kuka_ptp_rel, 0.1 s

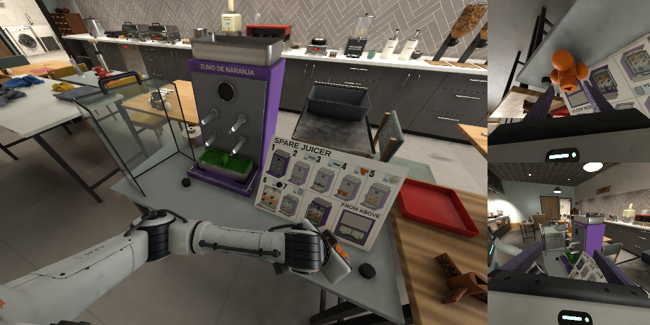R joints -1 47 60 129 -55 82 -11, 334 -290 503, 58 81 -11, 79 -59 -15, 128. L joints 47 1 -83 100 22 -68 -138, 386 -207 102, 39 -53 -75, 80 60 -1, 74. Torso joints 397. Base. Head 9 43. Camera 152 13 612, 73 12 -68, 16 -99 0

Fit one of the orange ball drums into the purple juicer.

L: PTP_REL {A1 -0.06, A2 -0.26, A3 -0.11, A4 -0.71, A5 -0.07, A6 0.46, A7 -0.08}
